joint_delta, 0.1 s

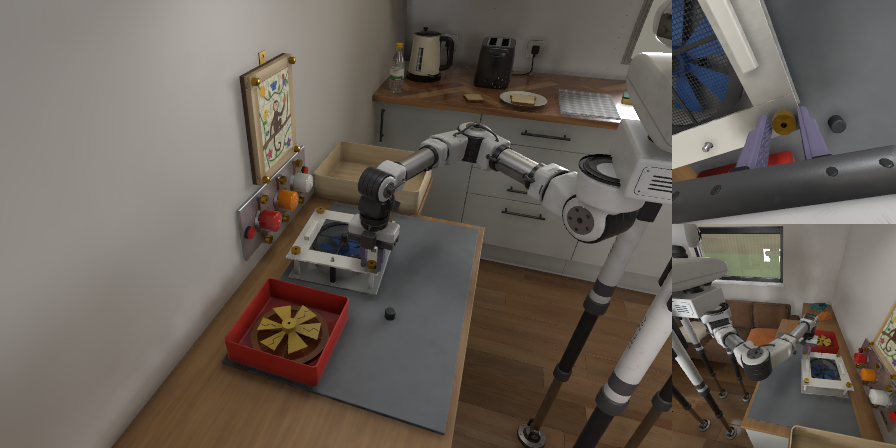R joints 44 93 -87 111 -86 91 -18, 697 95 98, 0 -1 -100, -100 8 0, 30. Torso joints 588. Base. Camera 487 916 798, 29 -77 -57, -94 -34 0

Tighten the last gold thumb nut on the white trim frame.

R500500500500500500501470 B500500500
